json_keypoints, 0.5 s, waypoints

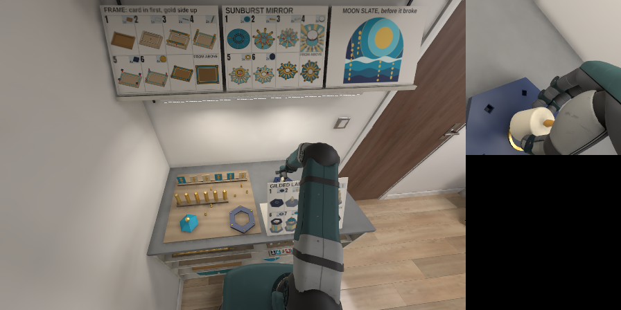R 659 -152 907, -22 -14 -97, 97 1 -23, 31, tips 15 24 124, 24 70 125, 7 70 125. Base. Camera 23 173 1706, 74 1 -68, 1 -100 0
{"arm": {"points": [685.4, -135.2, 1022.3, 633.8, -152.1, 912.3, 683.6, -151.6, 900.8], "thumb": [15.0, 24.0, 124.0], "index": [24.0, 69.9, 125.2], "middle": [6.5, 70.3, 125.1]}, "base": [0.0, 0.0, 0.000]}

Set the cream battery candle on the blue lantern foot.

{"arm": {"points": [681.8, -152.9, 1018.1, 637.1, -168.7, 906.4, 672.6, -169.2, 898.2], "thumb": [17.0, 44.9, 118.0], "index": [22.3, 58.2, 122.2], "middle": [6.2, 59.6, 121.6]}}
